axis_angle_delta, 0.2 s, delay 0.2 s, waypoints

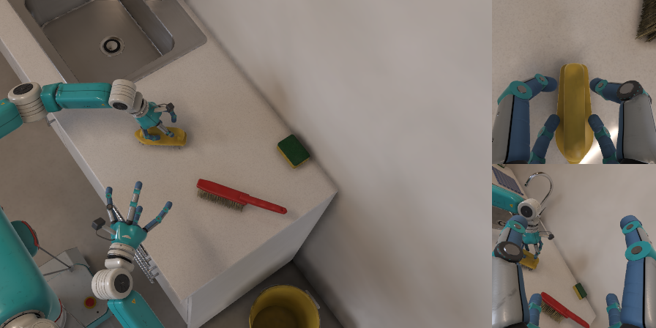R 415 -151 387, 74 66 -7, 66 -75 -4, 126, tips 0 -73 123, 72 0 123, 0 72 123, -72 0 123. L 644 97 91, 40 -34 -85, 1 -93 37, 55, tips 0 33 123, 35 0 123, 0 -35 123, -35 0 123. Camera 222 -621 1775, 30 26 -92, 80 -59 9

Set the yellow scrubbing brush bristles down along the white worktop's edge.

right position: 0.0 0.0 0.0
left position: 0.1 -0.1 -0.2; gripper: 4.6; thumb: 0.0 -0.4 0.0; index: -0.5 0.0 0.0; middle: 0.0 0.5 0.0; ring: 0.5 0.0 0.0
